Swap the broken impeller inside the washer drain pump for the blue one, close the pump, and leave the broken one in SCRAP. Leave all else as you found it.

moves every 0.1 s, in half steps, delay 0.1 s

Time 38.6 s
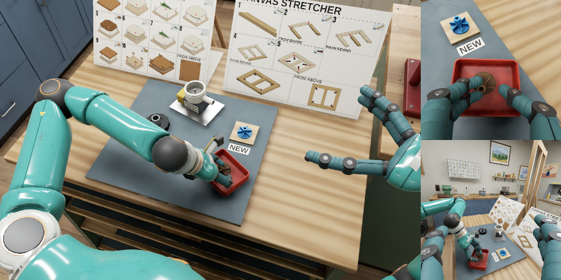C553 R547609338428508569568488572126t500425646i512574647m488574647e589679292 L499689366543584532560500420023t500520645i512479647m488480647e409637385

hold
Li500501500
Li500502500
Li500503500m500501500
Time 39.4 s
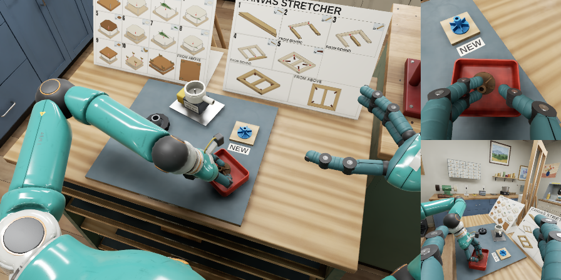C553 R547609338428508569568488572126t500425646i512574647m488574647e589679292 L499689366543584532560500420023t500520645i512481647m488479646e409637385

L500466500
L500484500m500501500
hold
Li500499500
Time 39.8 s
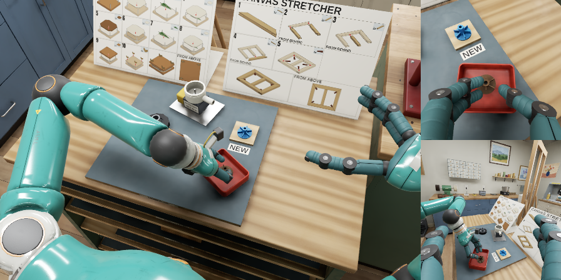C553 R547609338428508569568488572126t500425646i512574647m488574647e589679292 L499683366543584532560500420022t500520645i512482647m488480647e409634385

Lt500499500i500502500m500503499
L507488512499500503500t500498500
L515470533497500508500t500500501i500501500e503472497
L523468553492500514500t500499500i500501500
L528480566488500518500
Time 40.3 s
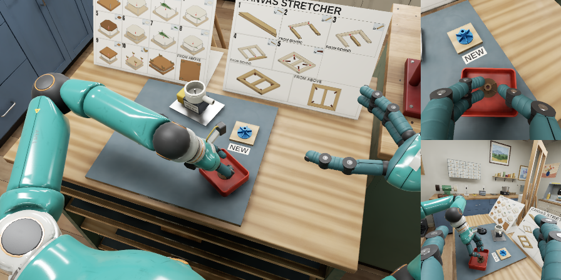C553 R547609338428508569568488572126t500425646i512574647m488574647e589679292 L500680369541586531560500420019t500519645i512483647m488483646e409631384

L530494570485500521500t500497499i500502500m500502500
L530494566484498524500t500494498i500505499m500504499
L529500564482498526500t500499500i500500499m500500501
L530504566481500527500i500499500m500499500
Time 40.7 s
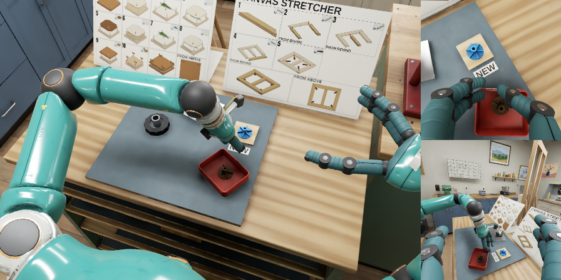C553 R547609338428508569568488572126t500425646i512574647m488574647e589679292 L506677383527594522561501420015t500517645i512485646m488484646e417629384

L530510566481500527500
L530514566482500526500
L524518555485498523500
L517516543490498517500
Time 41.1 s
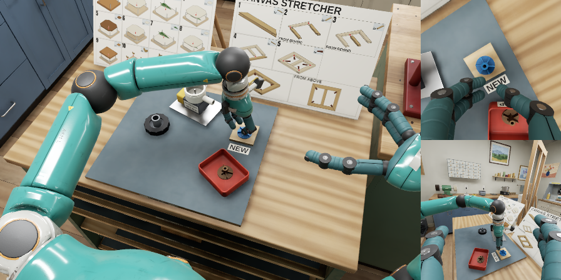C553 R547609338428508569568488572126t500425646i512574647m488574647e589679292 L513679397507599507560502420016t500517645i512484646m488484646e435630382

L510510526495500510500
L504504511500500504500
hold
L499500503
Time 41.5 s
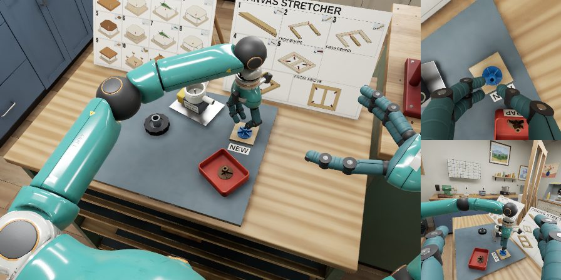C553 R547609338428508569568488572126t500425646i512574647m488574647e589679292 L515682403498600502560503420016t500517645i512484646m488483646e446631378

hold
hold
L506520498
L510538494
L509538494
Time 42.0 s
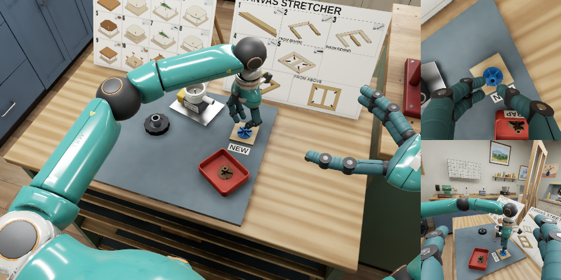C553 R547609338428508569568488572126t500425646i512574647m488574647e589679292 L515682403498600502560503420016t500517645i512484646m488483646e446632378

L504526499
L500516500
hold
hold
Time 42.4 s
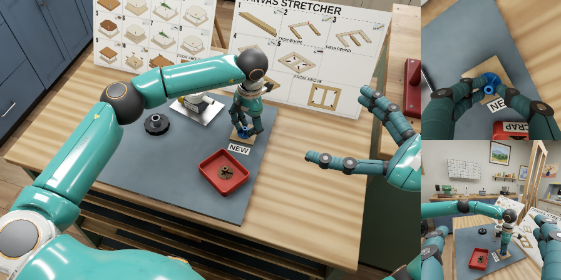C553 R547609338428508569568488572126t500425646i512574647m488574647e589679292 L517689402498600502560503420016t500517645i512484646m488483646e446635378

Lt500496500i500504500m500504500
hold
Li500505500m500504500
Lt500499500i500501500m500501500
Lt500496498i500504498m500503498
Lt500493497i500506497m500506497
Lt500492496i500507497
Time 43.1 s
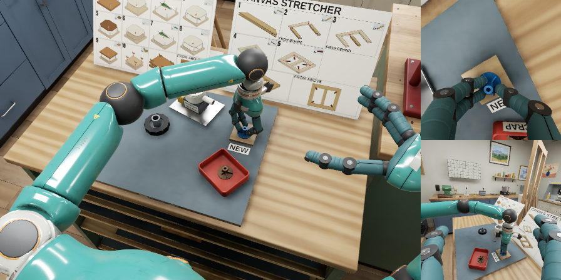C553 R547609337428508569568488572126t500425646i512574647m488574647e589679292 L517689402498600502560503420013t500515645i512485647m488485647e446635378

Lt500492497
hold
hold
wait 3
L500472500
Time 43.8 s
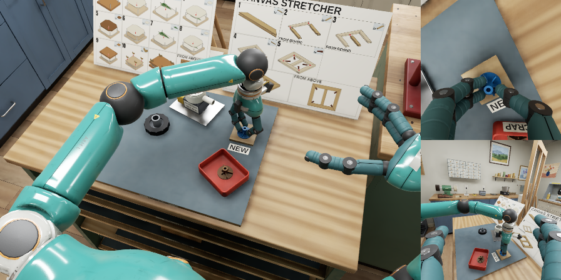C553 R547609337428508569568488572126t500425646i512574647m488574647e589679292 L517689402498600502560503420013t500515645i512485647m488485646e446635378

L497440503
L481424516
L462430530
L445438545
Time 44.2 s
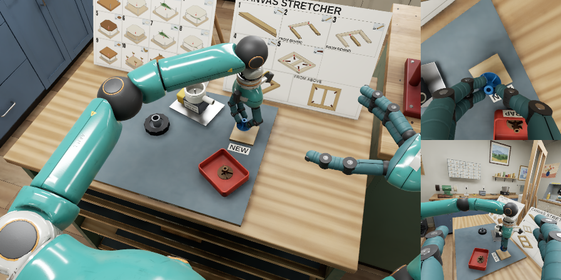C553 R547609338428508569568488572126t500425646i512574647m488574647e589679292 L516681403498600502560503420013t500515645i512485647m488485646e446630378

L432448552
L426464557
L423478560
L420492564
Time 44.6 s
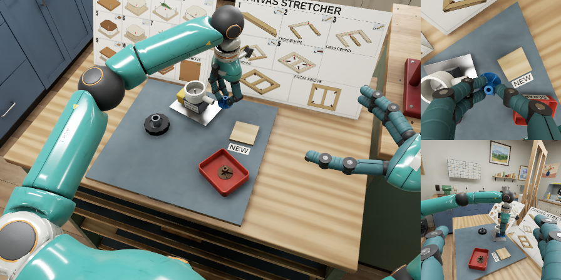C553 R547609338428508569568488572126t500425646i512574647m488574647e589679292 L502668414499600502560503420013t500515645i512485647m488485646e437625380

L423500560
L435502549
L454502535
L476502520
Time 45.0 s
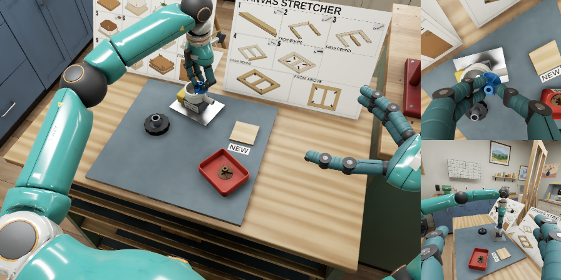C553 R547609338428508569568488572126t500425646i512574647m488574647e589679292 L487667426499600502560503420013t500515645i512485647m488485646e427625382

L490500508
hold
hold
hold
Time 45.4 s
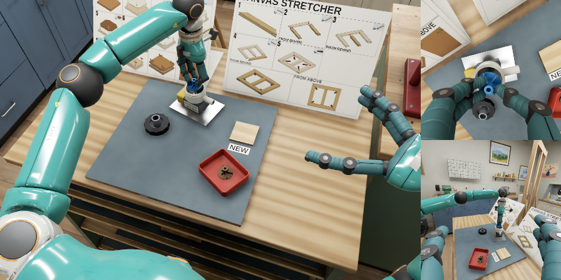C553 R547609338428508569568488572126t500425646i512574647m488574647e589679292 L482667430498600502560503420013t500515645i512485647m488485646e426625383

L501514502500506500500
L501526502500512500500
L501528502500510500500
L500522500
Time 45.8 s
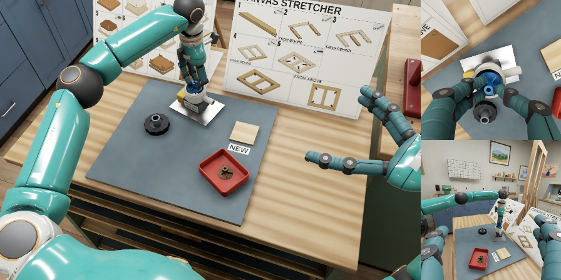C553 R547609338428508569568488572126t500425646i512574647m488574647e589679292 L482671430498600503556503417013t500515645i512485647m488485646e426626383

L500514500
hold
hold
hold
L500506500
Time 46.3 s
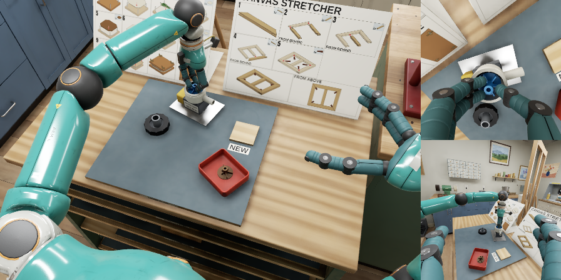C553 R547609338428508569568488572126t500425646i512574647m488574647e589679292 L482673430499600503555503417013t500515645i512485647m488485646e425628383

L500514500
L500518500
L500520500
L500520500
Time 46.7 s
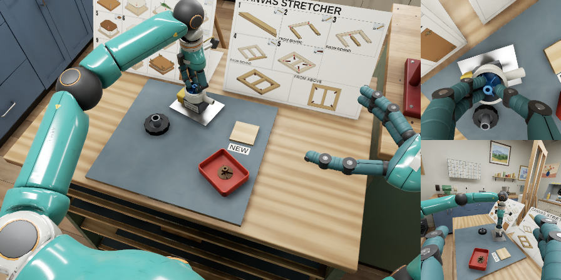C553 R547609337428508569568488572126t500425646i512574647m488574647e589679292 L482674430499600503555503417013t500514645i512484647m488484647e424628383

L500518500499500503500
L500514500t500497499i500506498m500506498
L500510500t500502501i500502499m500502499
L500502500t500505501i500499499m500500499
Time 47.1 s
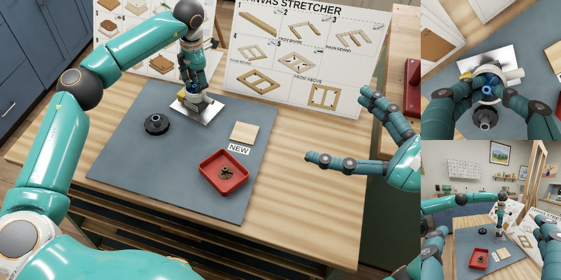C553 R547609337428508569568488572126t500425646i512574647m488574647e589679292 L482674430499600502555502417013t500513644i512483647m488483647e425629383

L499492498t500506502m500499500
L499476498t500507502
L502466499t500507502
L502476499t500502500
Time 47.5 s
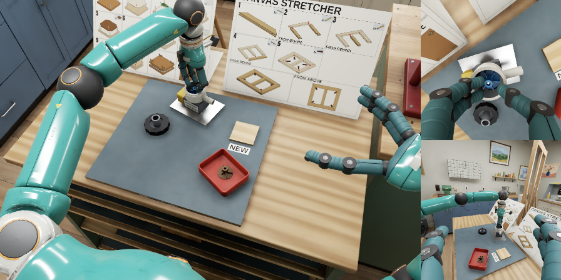C553 R547609338428508569568488572126t500425646i512574647m488574647e589679292 L482671430498600502555503417019t500519646i512482646m488482647e425627383

hold
Lt500498500
Lt500499500
L495500498t500504500i500495500m500495500
L473502485t500507500i500493500m500493500
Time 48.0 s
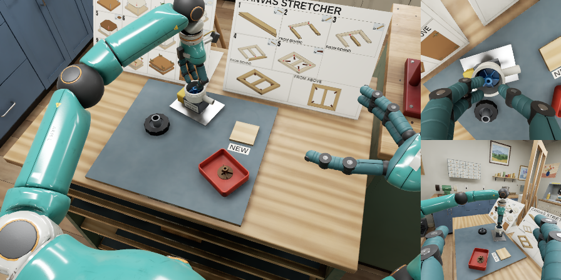C553 R547609338428508569568488572126t500425646i512574647m488574647e589679292 L482669430498600502555503417020t500519646i512482646m488482647e426626383

L444504468
L423506457
L416510449
L417528449
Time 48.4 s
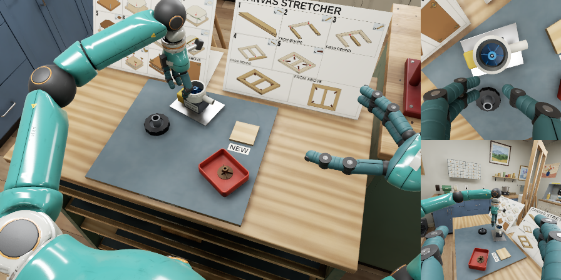C553 R547609338428508569568488572126t500425646i512574647m488574647e589679292 L472670424498600503555503417033t500526646i512476646m488476647e411626384

L423542453e400506481
L440548463
L459542473
L482524486
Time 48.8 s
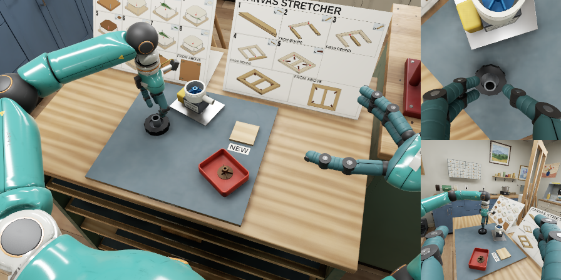C553 R547609337428508569568488572126t500425646i512574647m488574647e589679292 L455679414498600503555503417034t500526646i512475646m488475647e390628380

L494508496
hold
L500500500
L500504500t500498500m500501500
L500518500t500499500i500501500
